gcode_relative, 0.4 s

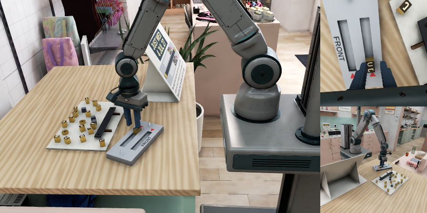R 484 40 57, 0 0 -100, 92 -38 0, 26. Base. Camera 253 916 629, 13 -86 -49, -99 -11 -6

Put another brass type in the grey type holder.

G91 G1 X50.1 Y-64.7 Z7.9 A-0.1 B-0.1 C-5.8 S25.9
